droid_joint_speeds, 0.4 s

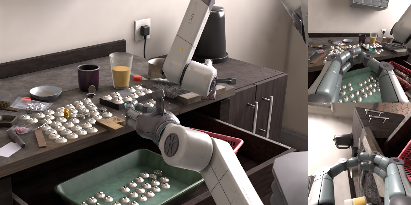R joints -25 129 -4 126 -118 101 160, 300 -587 62, -20 -93 -32, -3 33 -94, 1, tips 0 -10 130, 12 8 131, -12 7 131. L joints 32 11 -66 111 -2 -19 112, 496 -233 106, 44 -90 -2, -90 -44 0, 0, tips 0 5 145, 12 -5 146, -12 -4 146. Torso joints 154. Camera 441 863 540, 2 -93 -36, -100 -3 2

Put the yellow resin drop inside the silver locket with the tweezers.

[0.79, 0.17, -0.36, 0.04, 0.20, -0.43, -1.38, 1.00, 0.000, 0.000, 0.000, 0.000, 0.000, 0.000, 0.000, 0.000, 0.000, 0.00, 0.00, 0.00, 0.00, 0.00, 0.00, 0.00, 1.00, 0.000, 0.000, 0.000, 0.000, 0.000, 0.000, 0.000, 0.000, 0.000, 0.000]
